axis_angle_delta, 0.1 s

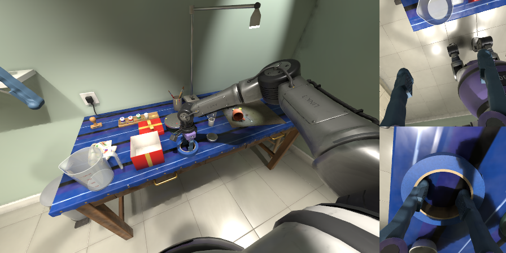R 531 -198 22, 0 0 -100, 100 8 0, 45. L 430 210 407, 0 0 -100, 0 -100 0, 100. Camera 118 -33 524, 71 -30 -64, -39 -92 0

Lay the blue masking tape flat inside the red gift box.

right position: 0.0 0.0 0.9; rotation: 0.45 -0.89 -0.01 0.1; gripper: 4.9
left position: 0.0 0.0 0.0
